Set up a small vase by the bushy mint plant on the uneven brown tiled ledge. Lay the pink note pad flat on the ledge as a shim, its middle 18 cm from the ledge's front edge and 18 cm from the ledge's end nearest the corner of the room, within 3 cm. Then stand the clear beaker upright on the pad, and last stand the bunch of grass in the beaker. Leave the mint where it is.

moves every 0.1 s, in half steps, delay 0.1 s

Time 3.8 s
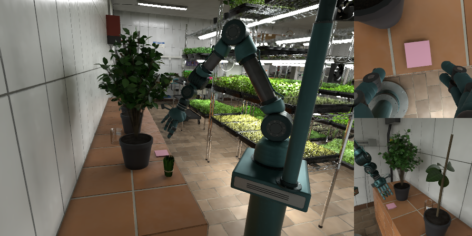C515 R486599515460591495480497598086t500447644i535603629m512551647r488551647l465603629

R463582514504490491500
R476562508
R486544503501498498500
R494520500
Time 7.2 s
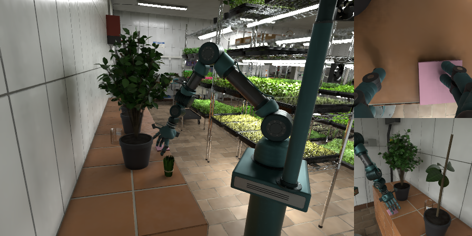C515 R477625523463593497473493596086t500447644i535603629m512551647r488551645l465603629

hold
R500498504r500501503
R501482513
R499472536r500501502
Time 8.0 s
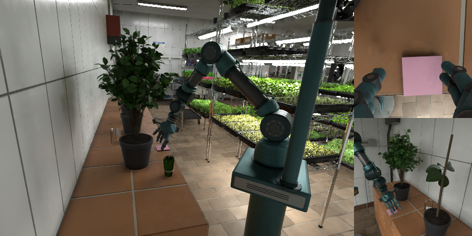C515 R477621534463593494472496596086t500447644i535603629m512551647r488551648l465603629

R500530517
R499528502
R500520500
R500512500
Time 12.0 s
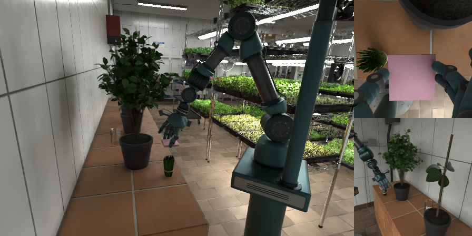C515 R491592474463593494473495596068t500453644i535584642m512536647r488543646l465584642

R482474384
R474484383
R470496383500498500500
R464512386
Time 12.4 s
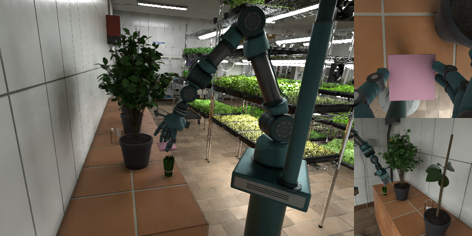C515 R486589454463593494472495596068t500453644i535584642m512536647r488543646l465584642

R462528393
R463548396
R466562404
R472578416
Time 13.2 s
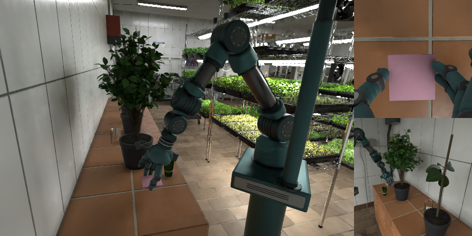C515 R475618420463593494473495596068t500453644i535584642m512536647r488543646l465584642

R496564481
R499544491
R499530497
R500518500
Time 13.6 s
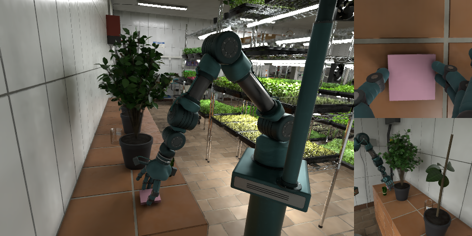C515 R474626418463593494473496596068t500453644i535584642m512536647r488543646l465584642

hold
R500504500
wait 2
R500502500t500502500m500498500r500497500
Rt500501500m500501500r500500501
Rt500499500r500501500
Rr500501500
Rt500498500m500502500r500501500
Rm500502500r500502500
Rt500494500i500501499m500506500r500506500l500501499
Rt500490500i500509494m500512500r500510500l500506497
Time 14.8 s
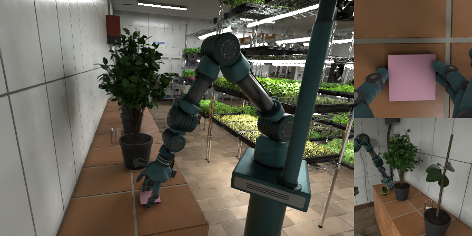C515 R474626418463593494473495596073t500451644i535584642m512539647r488545646l465585642

Rt500488500i500512492m500514500r500513500l500512493
Rt500488500i500511493r500511500l500515490
Rt500491499i500508495
R502496501i500506495m500501500r500498500l500506495
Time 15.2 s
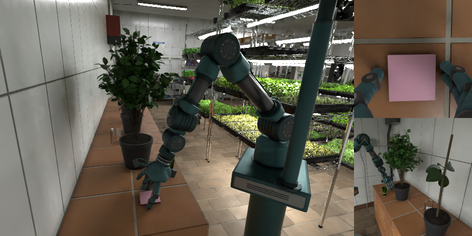C515 R474627418463593494473496596095t500441644i535596634m512552647r488557646l465597634

R503480503500498500500t500497499i500505496r500495500l500503497
R505460508500494500500t500502500l500502498
R512438524501488503500t500505501i500503498l500502498
R521424540501482503500t500507501l500504497
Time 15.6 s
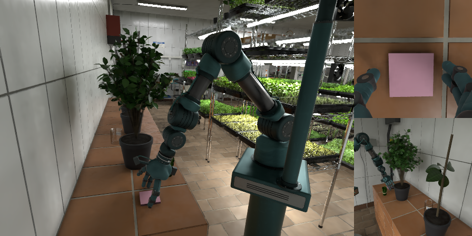C515 R475622419463593493470496595095t500439644i535602630m512552647r488553646l465600632

R531416559500476504500
R536418569500472506500r500499500l500502498
R539422581499470508500
R538428590500470506500
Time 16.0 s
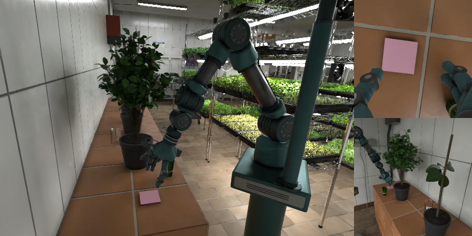C515 R482604433460591485453493588090t500445644i535603629m512552647r488553646l465602629

R536438597498474506500
R534448601498478506500
R529458608497482507500
R525468613496488505500
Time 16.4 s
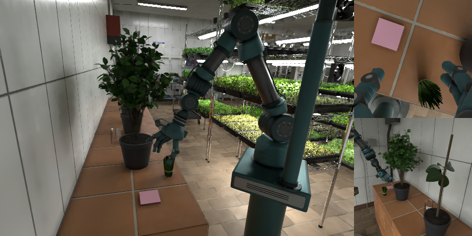C515 R488593450459589479441492580089t500445644i535603629m512552647r488552646l465602629

R520480617496494505500
R513490618497500503500
R504500619495504502500
R495504620495508502500
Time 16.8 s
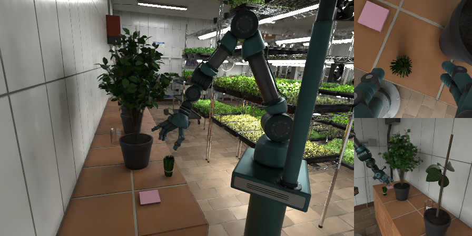C515 R492590476457587475439493579089t500445644i535603629m512552647r488552646l465602629

R484508620495512502500
R475512615497514503500
R462516610497518503500
R452514608497520503500
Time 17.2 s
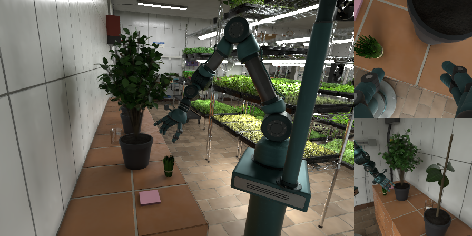C515 R488591496454585475445494583089t500445644i535603629m512552647r488552646l465602629

R440512601497520501500
R431512596497520501500
R420508585497520503500
R414506580497520503500
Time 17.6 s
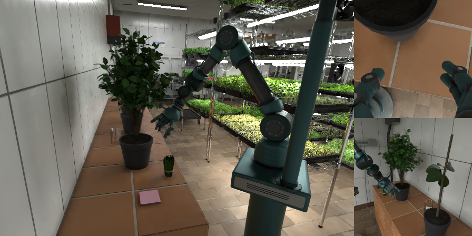C515 R476594516450584480457496590089t500445644i535603629m512552647r488552646l465602629

R406504573497520501500
R401502567497520501500
R397500561499520502500
R396500559499520504500
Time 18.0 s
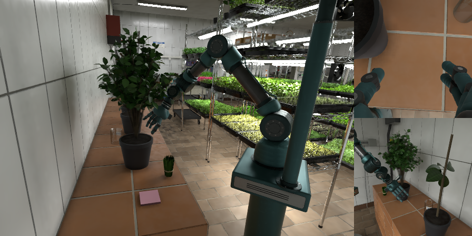C515 R458594530447583484469498595089t500445644i535603629m512552647r488552646l465602629

R395500552499518502500
R393500551499518502500
R390500546499516502500
R391502544499516504500
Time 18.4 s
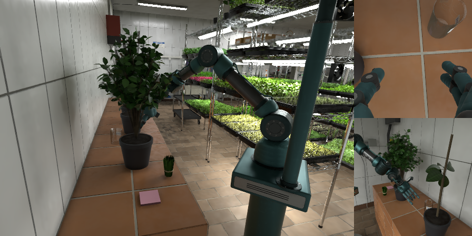C515 R437594541445583490481499598089t500445644i535603629m512552647r488552646l465602629

R386504540499516504500
R389508537501516503500
R397514533501514503500
R411518526499512502500
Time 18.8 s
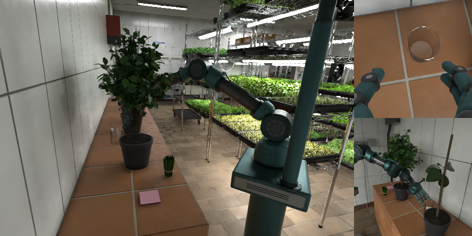C515 R413596550444582496492500600089t500445644i535603629m512552647r488552646l465602629

R433524517499508502500
R456524509
R479514505501502503500
hold
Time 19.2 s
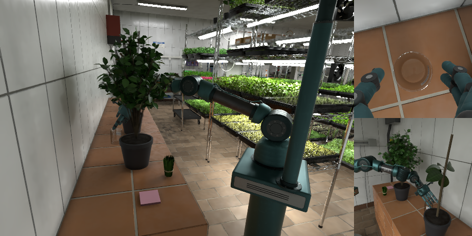C515 R403600552443582498496500600089t500445644i535603629m512552647r488552646l465602629

hold
hold
hold
R502504501
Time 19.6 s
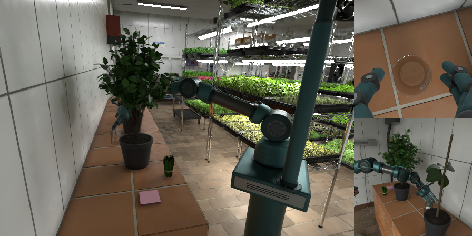C515 R403600552443582498496500600089t500445644i535603629m512552647r488552646l465602629

R503506503
R505510504
R503510503
R502512501
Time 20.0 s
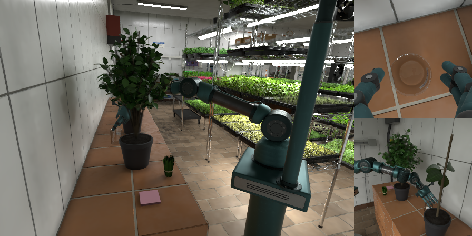C515 R403602553443582498496500600089t500445644i535603629m512552647r488552646l465602629

R501510503
R502510501
R500510500
R500512500
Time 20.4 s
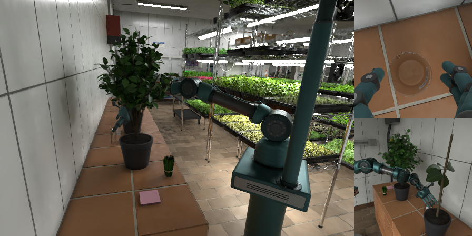C515 R403604553443582498496500600089t500445644i535603629m512552647r488552646l465602629

R499512502
R500512500
R500512500
R500512500
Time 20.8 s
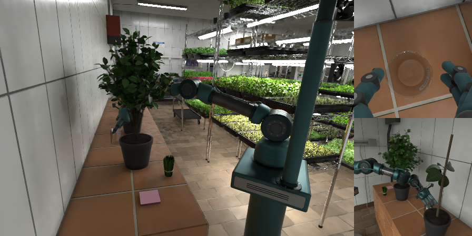C515 R403606553443582498496500600089t500445644i535603629m512552647r488552646l465602629

R502512501
R500512500
R500512500
R500512500
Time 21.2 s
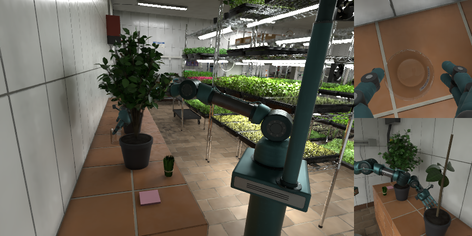C515 R403609553443582498496500600089t500445644i535603629m512552647r488552646l465602629

R500510500
R500510500
R500510500
hold
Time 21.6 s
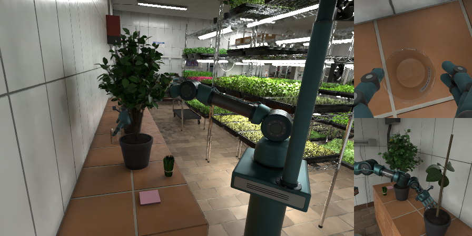C515 R403611553443582498496500600089t500445644i535603629m512552647r488552646l465602629

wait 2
Rm500499500r500497501
Rt500504500m500495500r500494501
Rt500508500m500492500r500491500
Rt500511500m500489500r500489500
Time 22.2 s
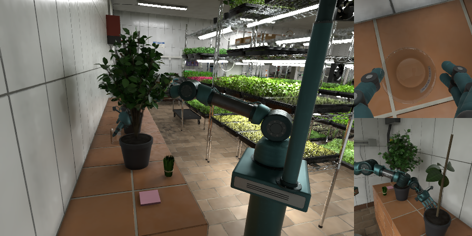C515 R403611553443582498496500600085t500446644i535603629m512550647r488549647l465602629

Rt500510500m500488500r500489500
Rt500508500m500488500r500489500
Rt500496500m500500499r500499500
Rt500499500i500499501m500500499r500498500l500498502
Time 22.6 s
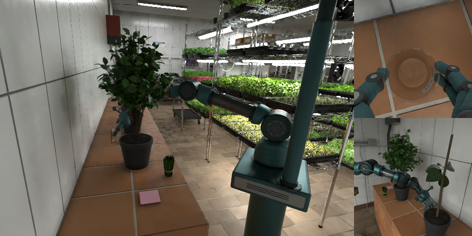C515 R403611553443582498496500600069t500452645i535603629m512539647r488540647l465602629

Rt500504500i500496504m500499499r500497499l500494505
Rt500507500i500492506m500495500r500495499
Rt500507500i500493506l500494505
Rt500510500i500494505m500493500r500493500l500494505
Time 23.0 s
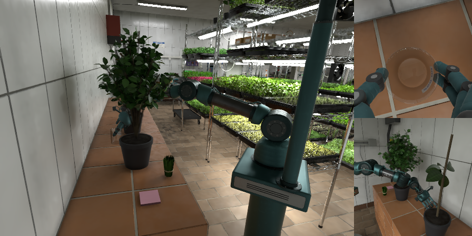C515 R403611553443582498496500600069t500452645i535596635m512539646r488539646l465597634

Ri500493505r500492500l500494505
Rl500493505
Rm500493499r500492499
Ri500495503
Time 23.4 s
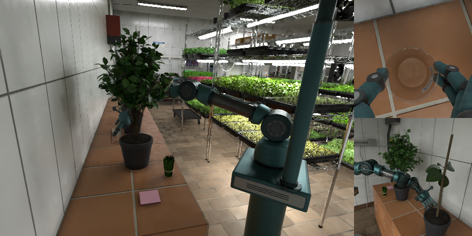C515 R403611553443582498496500600068t500452645i535589640m512538646r488539647l465589640

R505492498i500495503l500498501
R517478496i500495503l500497501
R537464488500498500500
R564462479500496500500i500497501l500496502
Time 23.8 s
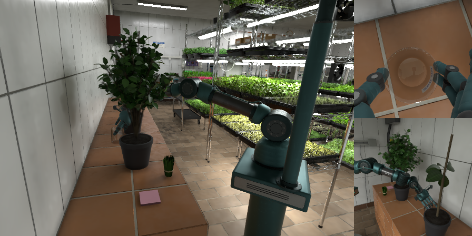C515 R407608552443582498496500600068t500452645i535585642m512538646r488539647l465586641

R587464469499494502500l500494503
R604470463499494502500i500498501l500494503
R612474459500494500500i500496502l500495502
R614478454499494497500l500496502
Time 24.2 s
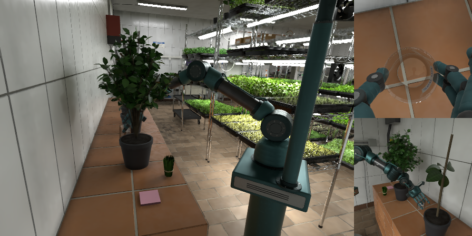C515 R426601545441581496492499600068t500452645i535582644m512538646r488539647l465580644

R612482453499494497500
R613484451498494499500
R612482449498492499500
R611482446498492499500
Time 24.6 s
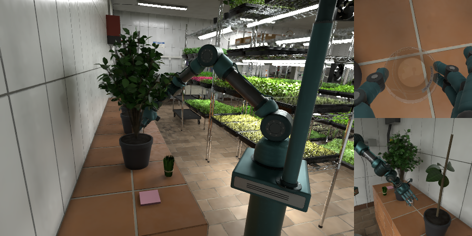C515 R448597536441581493488500599068t500452645i535579645m512538646r488539647l465578645

R609482443
R606482440500494500500
R603478437500494500500
R600476433498494499500
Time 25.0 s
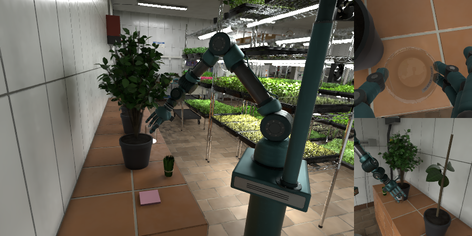C515 R469593524441580491484499599068t500452645i535579645m512538646r488539647l465578645

R594472429498494499500
R589470423
R583466416500496500500
R575464411499496497500
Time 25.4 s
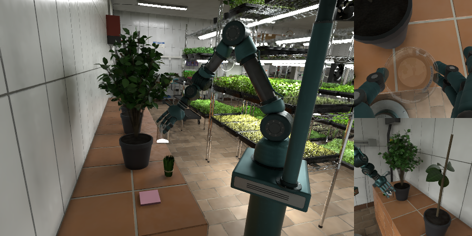C515 R487587509441580489482500598068t500452645i535579645m512538646r488539647l465578645

R565462403499496497500
R556462399
R545464393500498500500
R533466386
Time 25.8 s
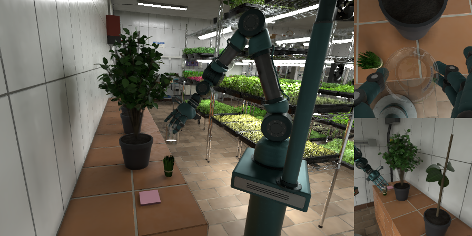C515 R499580489441580488480500598068t500452645i535579645m512538646r488539647l465578645

R518472385
R505478380499498497500
R493488379
R479500381501496498500
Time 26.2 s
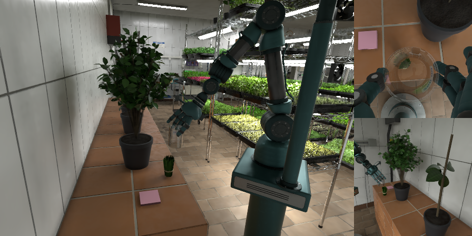C515 R500576466442581488479500598068t500452645i535579645m512538646r488539647l465578645

R468516383
R457528389500496500500
R452540396498496499500
R447550403
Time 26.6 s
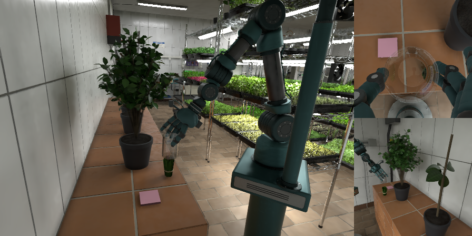C515 R493580444443581486477500597068t500452645i535579645m512538646r488539647l465578645

R445560408501498498500
R444568417501498498500
R447578426500496500500
R454584442
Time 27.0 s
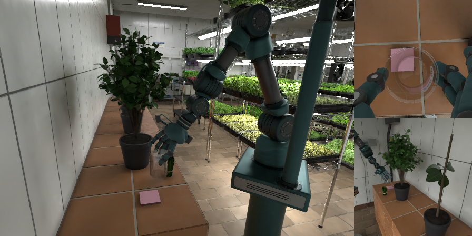C515 R482594426444582486475500597068t500452645i535579645m512538646r488539647l465578645

R465578457500498500500
R478566474
R488546487
R495532496
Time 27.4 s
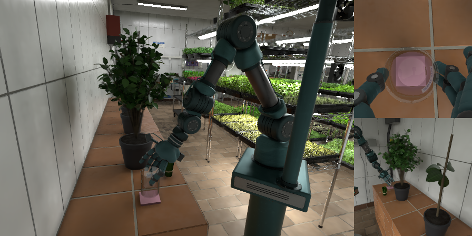C515 R477607420445582486474500597068t500452645i535579645m512538646r488539647l465578645

R499518497
R500508500
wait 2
Rt500505500m500496500r500496500
Rt500501500m500499500r500499500
R500502500t500499500m500501500r500501500
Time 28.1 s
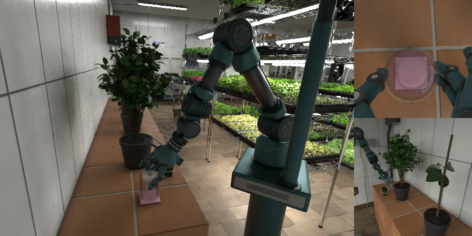C515 R476609420444582485474500597069t500452645i535579645m512538646r488539646l465578645

Rt500499500
Rt500499500m500501500r500501500
Rt500498500m500501500r500501500
Rt500495500m500505500r500505500
Rt500490500i500512494m500511500r500512500l500512493
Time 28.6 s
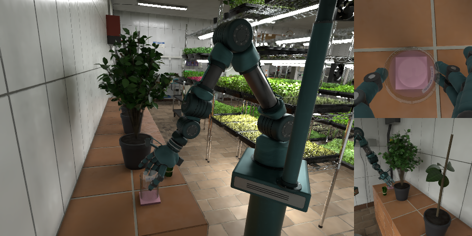C515 R476609420444582485474500597073t500450645i535579645m512541646r488541646l465578645

Rt500488500i500514492m500514500r500514500l500518489
Rt500491500i500514492m500512500l500519488
Rt500496500i500507495m500507500l500515490
R500492500i500513490l500509493
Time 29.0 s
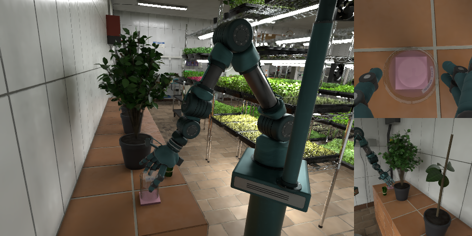C515 R476609420444582485474500597096t500441645i535592638m512555647r488555647l465597634

R500474500t500501499i500511491l500505496
R501452503t500505499m500496500r500496500l500502498
R503434508t500507500m500493500r500493500
R509428521501502496500t500510500m500489500r500490500
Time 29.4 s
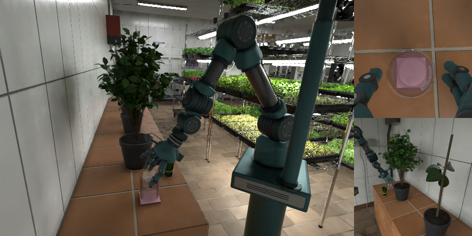C515 R477601420444582485474500597090t500444644i535602630m512552646r488552646l465600632

R519432539503504493500t500511500m500489500r500489500
R527444559504506491500m500495500r500495500
R535462577505508487500t500507500m500495500r500495500
R538484590506510485500t500507500m500495500r500495500
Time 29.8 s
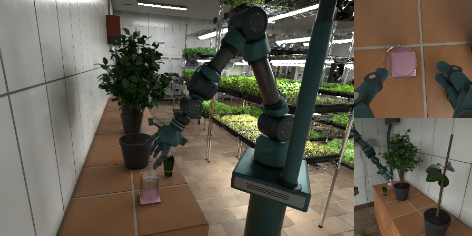C515 R482590431449585489478499598073t500452644i535602630m512543647r488543646l465600631

R538508598506512483500t500497500m500498500r500498500
R534522601507514481500t500501500i500499501m500496500r500495500l500501499
R533524598507512481500t500499500i500500499m500499500r500498500l500503498
R528522588508510484500t500504500r500499500
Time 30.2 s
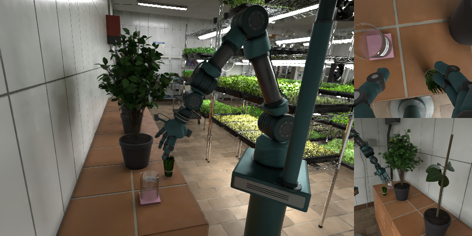C515 R490593453460592498487497599068t500453645i535601631m512539647r488539646l465601631

R521528568507508488500t500505500
R511534545504506491500
R503538527502504494500t500501500m500499500r500499500
R498530512t500504500i500503498m500496500r500496500l500498502
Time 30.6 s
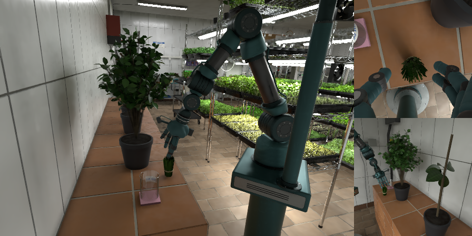C515 R492600462465594501490495599064t500457645i535598633m512539647r488539646l465602629

R497518503t500502500i500504496m500499500r500500501l500501500
Rr500501500
Rm500502500
hold
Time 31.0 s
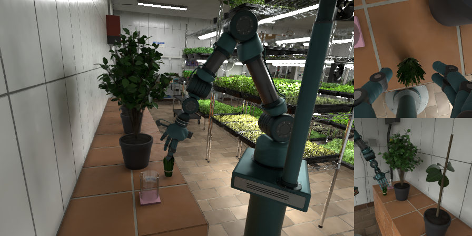C515 R491601462465594501490495599062t500458645i535602629m512538647r488539647l465602630

Rm500501500
R503504499
R503508499501500498500
R503510499
R502510501
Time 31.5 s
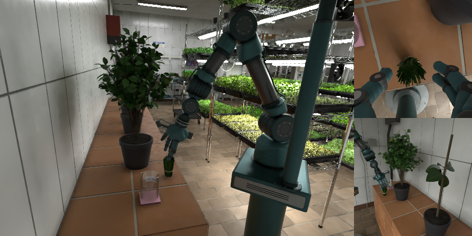C515 R492602462466594502490495599063t500458645i535602629m512539647r488539647l465602630

R502510501
R500510500
R498510499
R500512500
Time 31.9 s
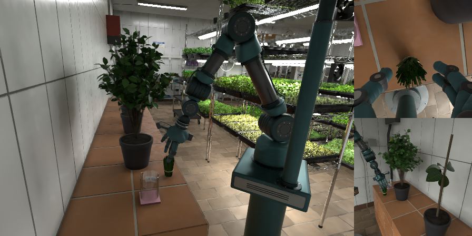C515 R492604462466594502490495599063t500458645i535602629m512539647r488539647l465602630

R500512500
R500510500
R500506500
hold
